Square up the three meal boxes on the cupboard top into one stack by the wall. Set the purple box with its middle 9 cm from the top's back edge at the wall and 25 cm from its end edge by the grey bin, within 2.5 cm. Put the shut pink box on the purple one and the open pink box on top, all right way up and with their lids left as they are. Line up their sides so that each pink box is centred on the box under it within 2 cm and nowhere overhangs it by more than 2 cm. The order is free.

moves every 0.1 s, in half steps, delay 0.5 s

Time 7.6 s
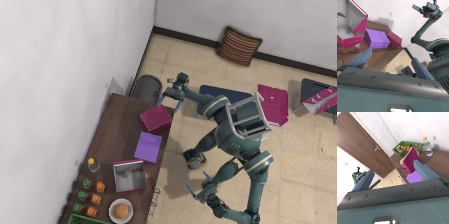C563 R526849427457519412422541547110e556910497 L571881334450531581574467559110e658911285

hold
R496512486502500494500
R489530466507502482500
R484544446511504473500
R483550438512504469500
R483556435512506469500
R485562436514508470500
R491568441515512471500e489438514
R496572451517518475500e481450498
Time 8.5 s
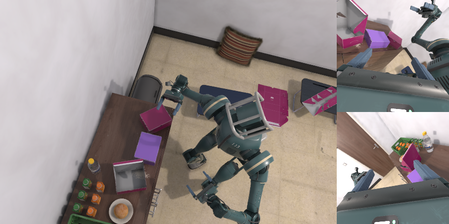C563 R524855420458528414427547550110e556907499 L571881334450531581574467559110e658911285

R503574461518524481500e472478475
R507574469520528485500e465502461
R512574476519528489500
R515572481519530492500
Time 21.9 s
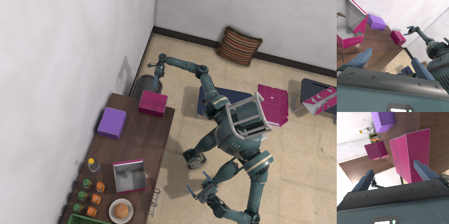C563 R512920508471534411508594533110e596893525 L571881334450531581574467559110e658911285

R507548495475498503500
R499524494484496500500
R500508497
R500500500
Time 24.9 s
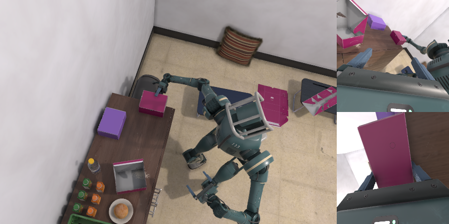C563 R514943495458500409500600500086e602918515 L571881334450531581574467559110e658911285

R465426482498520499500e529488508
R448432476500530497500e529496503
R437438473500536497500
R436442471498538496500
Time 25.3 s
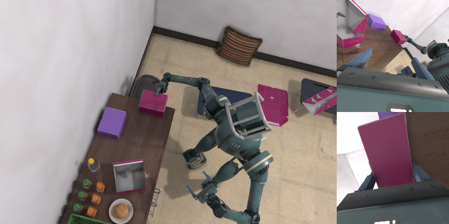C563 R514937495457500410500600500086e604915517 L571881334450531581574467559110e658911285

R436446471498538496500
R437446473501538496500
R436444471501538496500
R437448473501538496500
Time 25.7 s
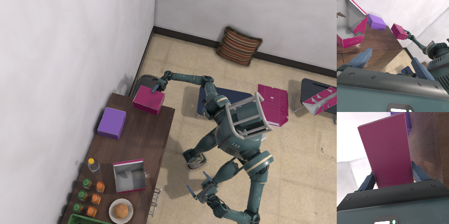C563 R503922490440501420502600500086e609913519 L571881334450531581574467559110e658911285

R437450473500540497500
R441456468500540497500
R446464465501538498500
R449474459501538498500
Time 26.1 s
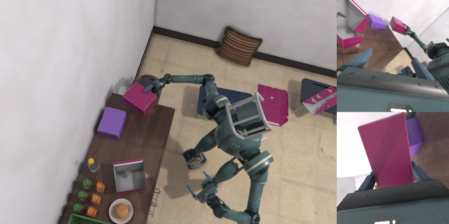C563 R490910484421504439505600500086e608907521 L571881334450531581574467559110e658911285

R451484456501538498500
R456498452501540498500
R461506446503540500500
R468518441502540501500
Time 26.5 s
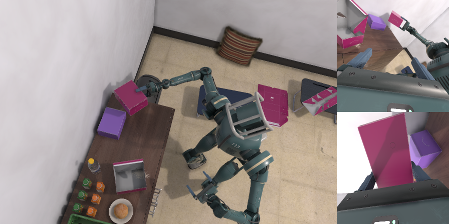C563 R476900476406505468506600498086e597891526 L571881334450531581574467559110e658911285

R473528437502540501500
R476538432503540503500
R479544424505538504500
R483546422505538504500
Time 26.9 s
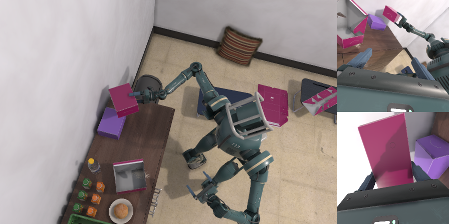C563 R467899466400506492506600498086e575880521 L571881334450531580574467559110e658911285

R486546425505536504500
R489538434502530504500
R492528452500522503500
R496514473500512500500
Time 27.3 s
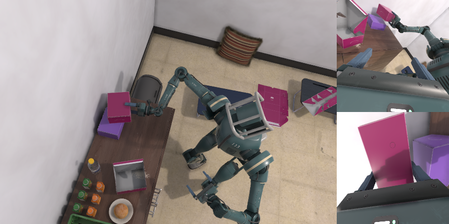C563 R462907451402503520503600498086e548875501 L571881334449531580574467559110e658911285

R499504492
R500500500
hold
hold
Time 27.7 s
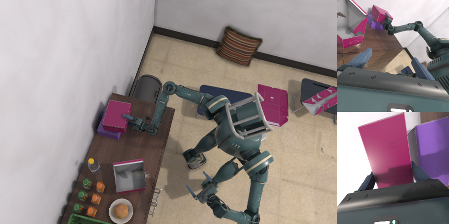C563 R459915437409500542500600499086e534879476 L571881334450531580574467559110e658911285

R499508502502502501500
R499516502
R497522500500502500500e495504483
R497520500e498504490
R499512502500502500500e498504490
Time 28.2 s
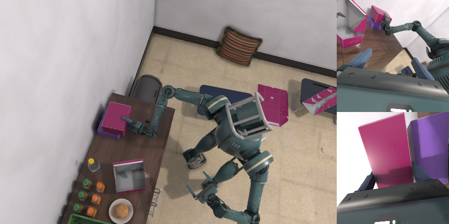C563 R459916436410500543500600500086e533879474 L571881334450531581574467559110e658911285

Re500504497
hold
hold
R500500500500500500524
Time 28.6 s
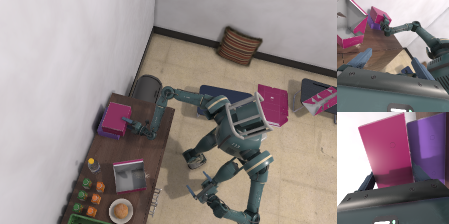C563 R459919436410500544500600500086e533881472 L571881334450531581574467559110e658911285

hold
hold
hold
hold
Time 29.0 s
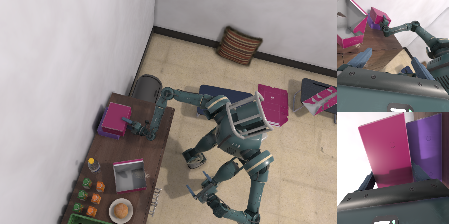C563 R459920437411500545500600500086e533881471 L571881334450531581574467559110e658911285

hold
hold
hold
R529500493
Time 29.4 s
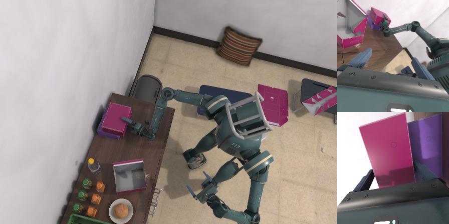C563 R459920437411499545500600500110e533881471 L571881334450531581574467559110e658911285

R558500488
R568496488500498497500
R555492495503498493500
R535484508507492482500
R516476518511488473500
R507472523512486469500e524462560 Le500502500
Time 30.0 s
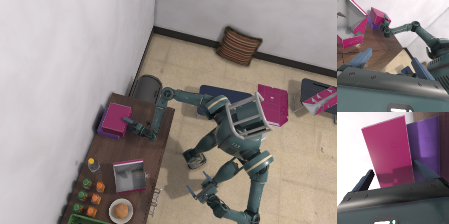C563 R465920435411500545500600500110e533881472 L571881334450531581574467559110e658911285

R505472522514486467500e528464558
R504474521515484468500
R503478518515482471500
R503486513516480474500
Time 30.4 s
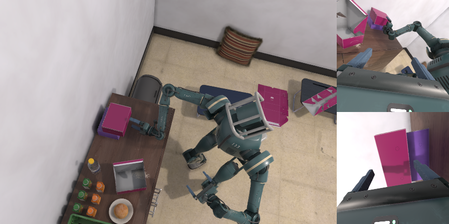C563 R473917436409509540512599505110e535878480 L571881334450531581574467559110e658911285

R502492507519478477500
R500498503520476478500
R498502499521474481500
R495508493521474484500
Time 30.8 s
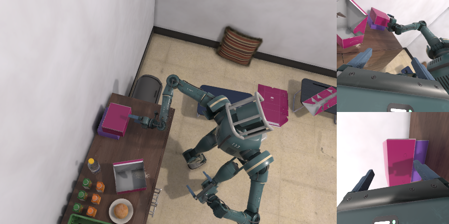C563 R474911441409527531534592518110e542872492 L571881334450531581574467559110e658911285

R496514489521474486500
R496516489521472486500
R496514489521472486500
R494514488521472486500
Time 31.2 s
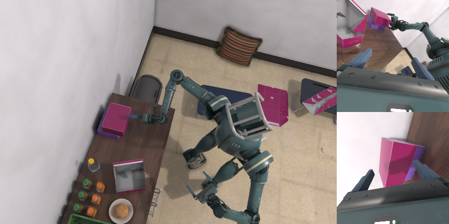C563 R474910442410539520543582538110e547871500 L571881334450531581574467559110e658911285

R494516488521472486500
R496518489521472486500
R498516490521470486500
R499516489521470486500
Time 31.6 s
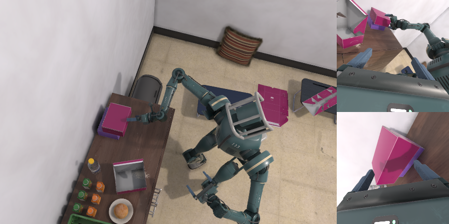C563 R473914439412547508541567561110e549871502 L571881334450531581574467559110e658911285

R496516489521472486500e502490501
R492516491518474487500e497488495
R487512494516478490500
R477508500511486493500
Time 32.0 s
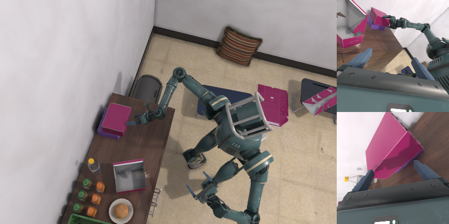C563 R472917437416555499534554577110e551871504 L571881334450531581574467559110e658911285

R468502505
R462500508
R462500508
R464500510
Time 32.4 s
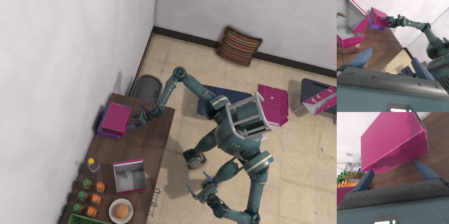C563 R470921435423564491522539590110e550869503 L571881334450531581574467559110e658911285

R468500508
R479500504
hold
hold
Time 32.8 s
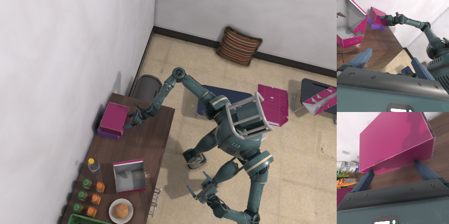C563 R462921437424564491521538590110e548869501 L571881334450531581574467559110e658911285

hold
R530500491502500501460 L510500490
R560500476504500498460 L522500479
R574500452510502498460 L536500468
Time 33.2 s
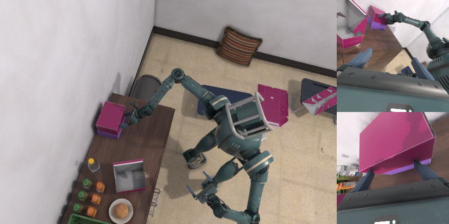C563 R458921437424564491521538590110e547868499 L571881334450531581574467559110e658911285

R572504430518502497460e468476454 L544500461
R571506416524502496460 L546500455
R571504416525502494460 L549500455
R572506414523502493463 L549502455
R569504417523502493500e461472392 L544502458
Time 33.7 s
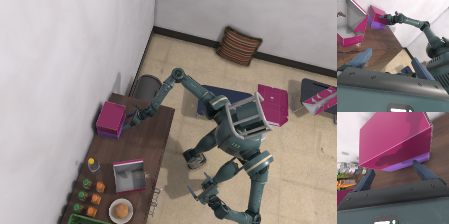C563 R469921432424565493522534591091e547868499 L576881330449531580574467559110e663910284

R569504417525500494500e469472382 L535500466
R569502417524500496500e477480382 L527500476
R568504416522502495500e486488373 L516500487
R568504416522502495500
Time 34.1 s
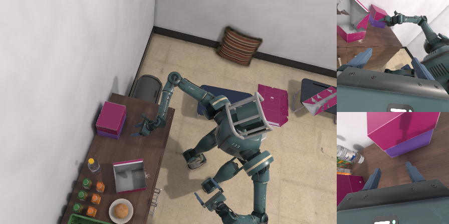C563 R482922416426567504524519595060e537862481 L585881321449531580574467559110e674909284

R569502414525502494500
R569502414524502496500
R569502411522500495500
R563504409519498495500e542500377
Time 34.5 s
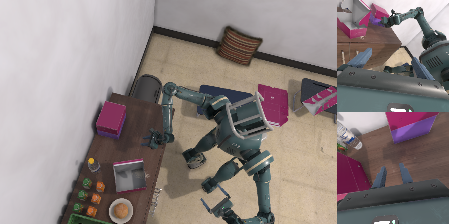C563 R499922395429568519525500597036e532857455 L592881314449531580574467559110e680908284

R547506404517494495500e553494383
R530504393511488499500e556504396
R508508385504482498500e551520415
R486512386497478500500
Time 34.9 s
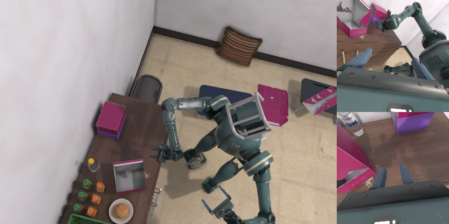C563 R513923376432566531526482595036e535859428 L592881314449531580574467559110e680908284

R465512387490474502500
R451512389486470504500
R441514391483468505500
R440512395483468505500
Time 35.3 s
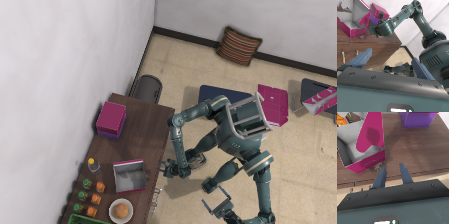C563 R521924357432565533520473594036e546860405 L592881314450531580574467559110e679908284

R449510413485472503500
R463506437489480501500
R476502466493488502500
hold
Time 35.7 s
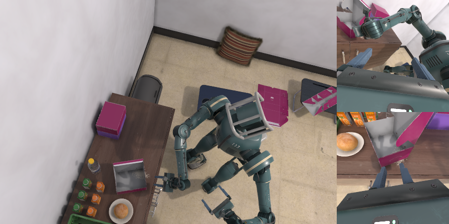C563 R513926333426565516503479598036e553868395 L592881314449531580574467559110e679908284

R496500499
hold
R497504500
R492526501
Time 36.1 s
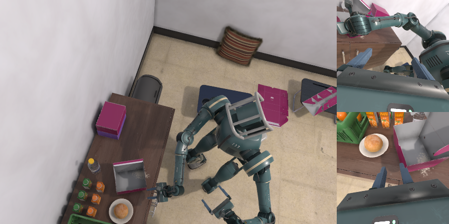C563 R504928317424565498487487598036e559875390 L592881314449531580574467559110e679908284

R485548503
R479560504
R479556506
R485538519
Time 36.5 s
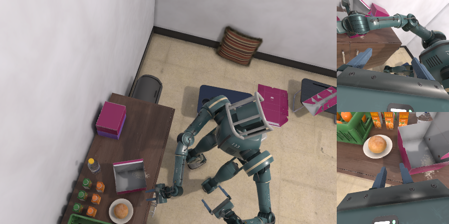C563 R503928317424564497486488598036e558875390 L592881314449531580574467559110e679908284

R489516532
R495502547500508500500
R505500555500518500500e469476526
R510500557500522500500e476476524
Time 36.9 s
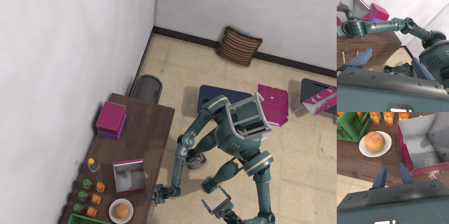C563 R500938317424564497486488598036e560883389 L592881314450531581574467559110e679908284

R508500560500524500500e478480521
R504500562501524498500 L500500500
R501500560501524498500
R498500560500524500500
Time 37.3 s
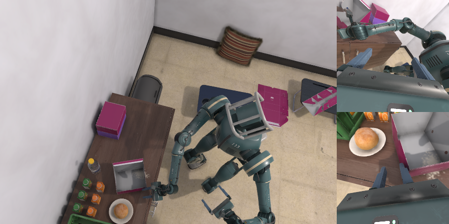C563 R499942327423564501492488599036e553880395 L592881314449531581574467559110e680908284

R495500560500522500500
R491500559501522498500
R488500557501522498500
R489500552500520500500
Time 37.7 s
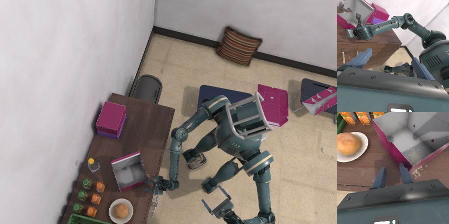C563 R500942338424564513506488599036e548876401 L592881314450531581574467559110e680908284

R489500545500518500500
R493500528
R498500509502504501500
hold
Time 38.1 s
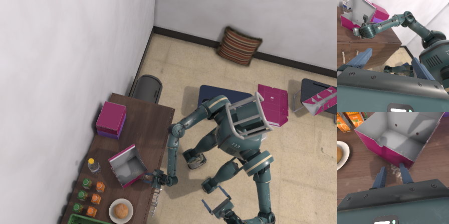C563 R499942351428565525523488597036e544875406 L592881314450531581574467559110e680908284

hold
R511484493498502499500
R520468488497508497500
R524460496494516498500
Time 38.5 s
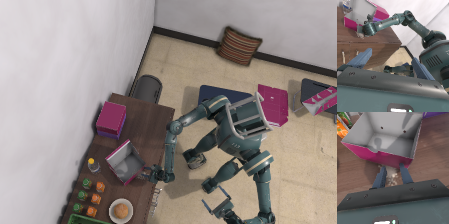C563 R497942358430564532532488594036e542875409 L592881314449531581574467559110e680908284

R520464511491526498500
R515464520490530500500e499478504
R511466522488532498500e498478506
R502472530488532498500
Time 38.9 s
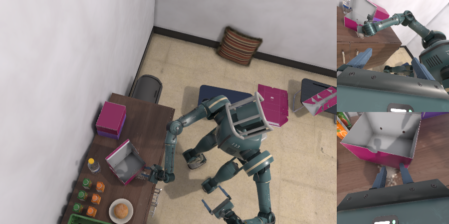C563 R498939357431565533534489593036e542874408 L592881314450531581574467559110e680908284

R493478541490530497500
R486482543490526497500
R483486537491522498500
R488494521
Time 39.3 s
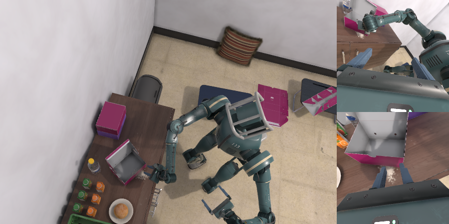C563 R502932360439568541551494586036e542869409 L592881314450531581574467559110e680908284

hold
R500500500
hold
R499502502
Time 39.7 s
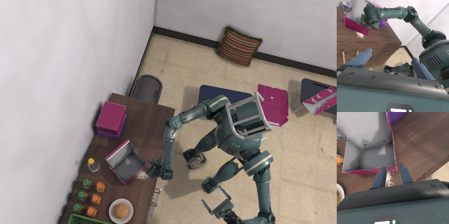C563 R501927368449573546567500574036e539868415 L592881314449531581574467559110e680908284

R488514511
R478528521
R474536526500502500500
R476538524
R476538524
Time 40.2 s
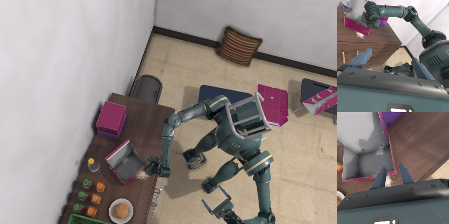C563 R500927370451573547570500572036e538868416 L592881314450531581574467559110e680908284

R477536522
R478534521
R481528518
R488518511
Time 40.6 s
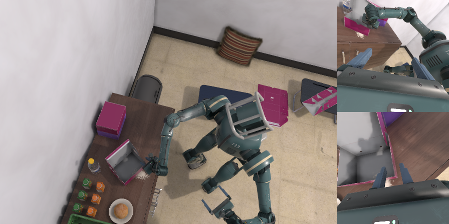C563 R495932374451573548570500571036e537871419 L592881314449531581574467559110e680908284

hold
hold
hold
hold
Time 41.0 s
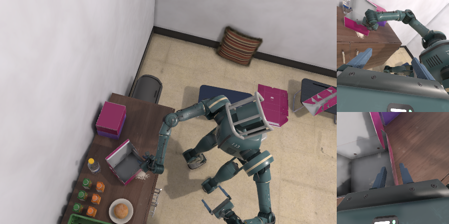C563 R490940379451573548570500571036e535875421 L592881314449531581574467559110e680908284

R500498500500500500464
hold
R500500500
hold
hold
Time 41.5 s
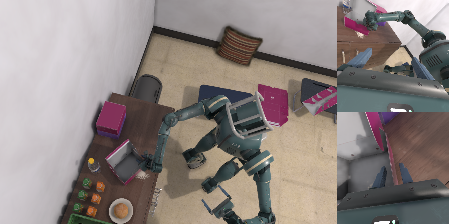C563 R489941380451573548570500571036e535876421 L592881314450531581574467559110e680908284

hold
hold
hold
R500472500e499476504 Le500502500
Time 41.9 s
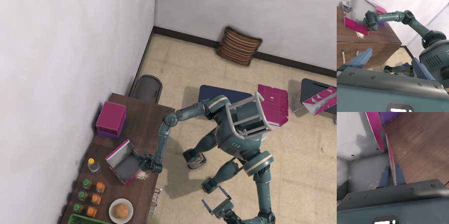C563 R489941380451573548570500571002e535876421 L592881314449531581574467559110e680908284

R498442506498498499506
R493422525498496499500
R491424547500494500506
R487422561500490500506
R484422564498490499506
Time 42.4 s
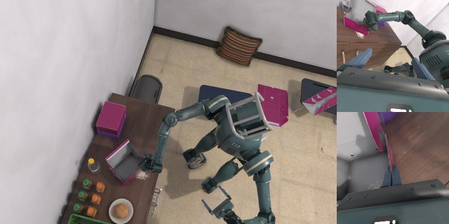C563 R490941380451573548570500571001e535874422 L592881314450531581574467559110e680908284

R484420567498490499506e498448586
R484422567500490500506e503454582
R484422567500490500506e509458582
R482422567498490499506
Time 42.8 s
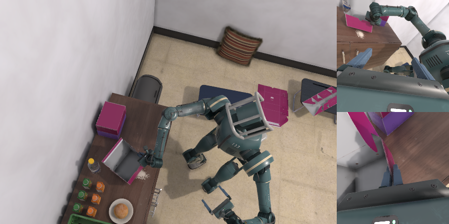C563 R487923388449574545566500575009e532863434 L592881314450531581574467559110e679908284

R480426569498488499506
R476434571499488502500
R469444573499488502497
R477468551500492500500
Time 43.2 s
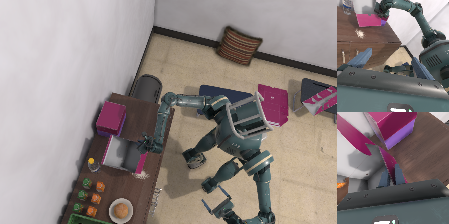C563 R485908400446574541561501579015e533853452 L592881314450531581574467559110e679908284

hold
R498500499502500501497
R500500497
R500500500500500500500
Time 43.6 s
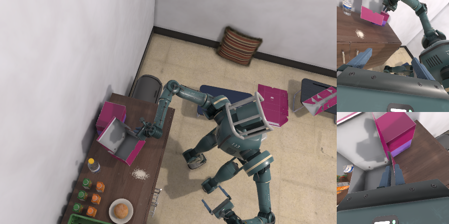C563 R480893416443575535554502584012e536850470 L592881314450531581574467559110e679908284

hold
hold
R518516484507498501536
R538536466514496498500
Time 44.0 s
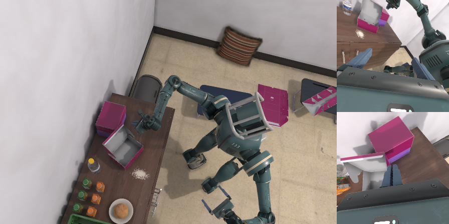C563 R478890420442574533552501586000e537850472 L592881314450531581574467559110e679908284

R546556452517496498500
R543568450511500499500
R536580455503506500500
R527586457494510501500
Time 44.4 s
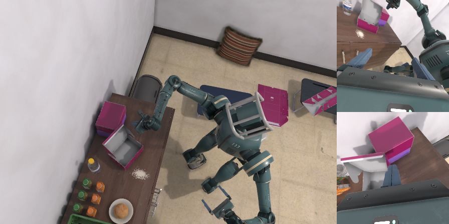C563 R479891419442574534551500586002e537850471 L592881314449531580574467559110e680908284

R521588458492512501500e488532452
R519584461492512501500e490532451
R515570468492512501500
R513556474492508501500
